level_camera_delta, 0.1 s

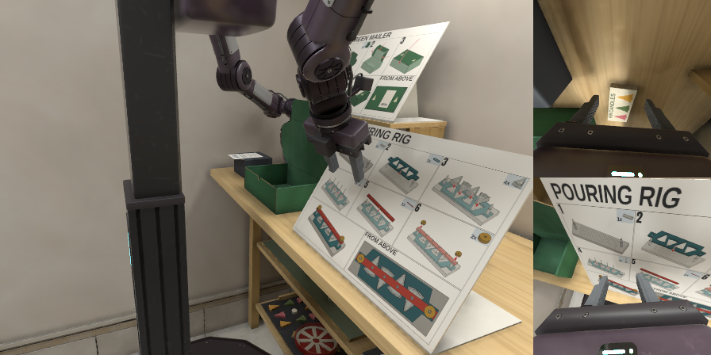R 161 169 641, 35 83 43, 66 11 -74, 50. L 128 304 1251, 13 94 -31, 94 -2 33, 82. Base. Camera 357, 1 28 96, 100 -3 0

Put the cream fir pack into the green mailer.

R500500500 L501505497 B500500500
